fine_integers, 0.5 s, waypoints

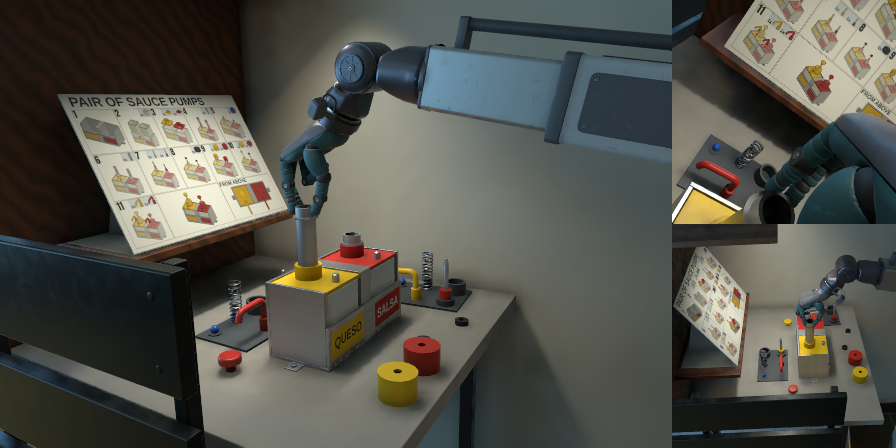R 761 -105 241, 0 0 -100, 96 -26 0, 23, tips 15 25 122, 24 64 123, 7 64 122, -8 28 64, -18 31 56. Base. Camera 385 603 388, 40 -89 -22, -91 -41 -3
76107,-10523,24134,24956,19068,70,2349,1524,2523,12170,2439,6351,12296,671,6393,12229,-825,2848,6397,-1761,3065,5649,0,0,0

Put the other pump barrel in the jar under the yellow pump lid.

76179,-10637,17142,25022,19119,-29,885,1887,4915,11282,2167,4942,11890,609,5387,11823,-859,2864,6255,-1659,3101,5751,9,-1,0
